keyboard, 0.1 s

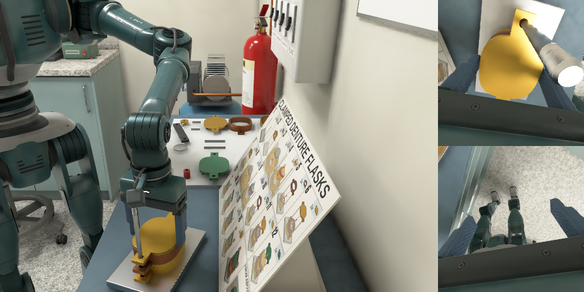R -446 122 488, 0 100 0, -76 0 -65, 110. L -118 435 526, 0 100 -1, -94 0 34, 87. Base. Camera 1347, 0 43 90, 100 0 0

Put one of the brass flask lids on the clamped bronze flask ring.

L> f1 z10
